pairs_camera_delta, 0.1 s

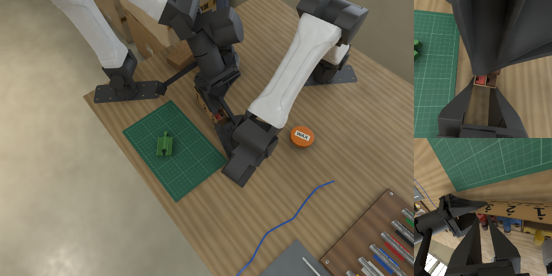R 14 -74 690, 39 70 59, -41 -45 80, 18. L 39 -42 723, -29 -10 95, 87 -45 21, 32. Camera 647, -4 -47 -88

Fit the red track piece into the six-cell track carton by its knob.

R: position x=+2 y=+0 z=-1 rotation rx=+0.1 ry=+0.0 rz=-0.1 grip=-3 | L: position x=+0 y=+0 z=+0 rotation rx=+0.0 ry=-0.1 rz=+0.0 grip=-1
